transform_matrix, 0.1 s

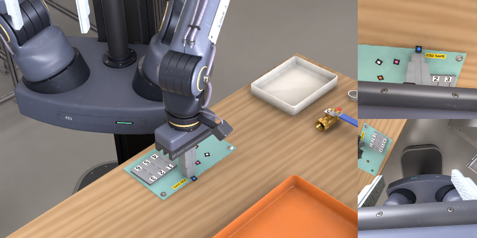R 376 23 307, 0 0 -100, 0 -100 0, 110. L 405 253 15, 0 0 -100, 80 -60 0, 0. Camera 1213 422 811, -76 -17 -63, -18 98 -5
right matrix: 1.000 0.001 -0.002 0.376 0.001 -1.000 -0.001 0.023 -0.002 0.001 -1.000 0.307; gripper: 0.110
left matrix: 0.603 0.798 -0.002 0.405 0.798 -0.603 -0.001 0.253 -0.002 -0.001 -1.000 0.015; gripper: 0.000

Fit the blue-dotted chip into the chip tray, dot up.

right matrix: 1.000 0.001 -0.001 0.376 0.001 -1.000 0.000 0.024 -0.001 0.000 -1.000 0.307
left matrix: 0.603 0.798 -0.003 0.405 0.798 -0.603 -0.001 0.253 -0.002 -0.002 -1.000 0.015; gripper: 0.015
